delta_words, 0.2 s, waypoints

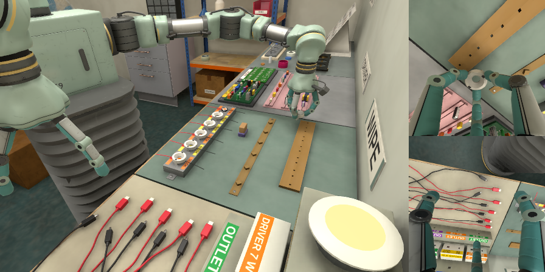R -261 247 309, 0 100 0, 73 0 69, 142, tips 0 -82 147, 71 41 147, -71 41 147. L 306 414 734, 1 100 0, -63 1 -78, 34, tips 0 24 146, 23 -13 146, -22 -13 146. Base. Camera 470, -3 56 83, 100 6 0

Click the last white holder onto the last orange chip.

R right 0 L left 66 up 5 away 27 tipaway 0 close 15t500477488i471517482m528517481 B500500500
